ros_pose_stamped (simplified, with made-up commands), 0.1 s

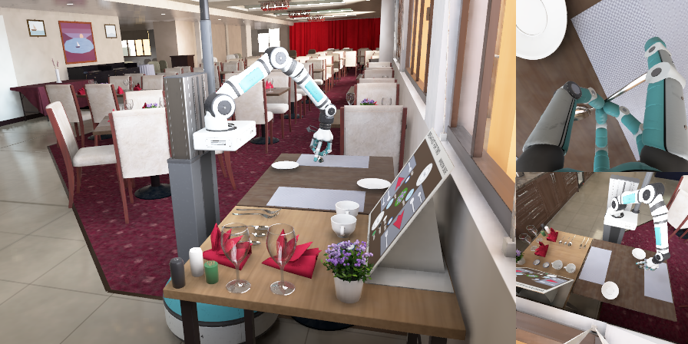R 465 401 64, -16 2 -99, 97 21 -16, 2, tips 0 -8 132, 94 -31 143, 6 7 133, -6 7 133, -94 -30 143. Base. Camera 765 -1757 659, -28 91 -30, 96 28 -4
pose: {position: {x: 0.4645, y: 0.4011, z: 0.0645}, orientation: {x: -0.628, y: -0.774, z: 0.045, w: 0.070}}
gripper: {position: 0.0023}
thumb: {thumb_x: 0.0000, thumb_y: -0.0083, thumb_z: 0.1323}
index: {index_x: 0.0936, index_y: -0.0306, index_z: 0.1432}
middle: {middle_x: 0.0063, middle_y: 0.0073, middle_z: 0.1333}
ring: {ring_x: -0.0063, ring_y: 0.0071, ring_z: 0.1329}
little: {little_x: -0.0936, little_y: -0.0304, little_z: 0.1433}
base: {forward: 0.0000, left: 0.0000, turn_left: 0.000}

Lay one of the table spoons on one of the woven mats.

pose: {position: {x: 0.4484, y: 0.4514, z: 0.0572}, orientation: {x: -0.658, y: -0.748, z: 0.056, w: 0.071}}
gripper: {position: 0.0000}
thumb: {thumb_x: 0.0000, thumb_y: -0.0061, thumb_z: 0.1309}
index: {index_x: 0.0935, index_y: -0.0305, index_z: 0.1433}
middle: {middle_x: 0.0025, middle_y: 0.0036, middle_z: 0.1295}
ring: {ring_x: -0.0034, ring_y: 0.0046, ring_z: 0.1296}
little: {little_x: -0.0935, little_y: -0.0304, little_z: 0.1434}
base: {forward: 0.0000, left: 0.0002, turn_left: 0.000}
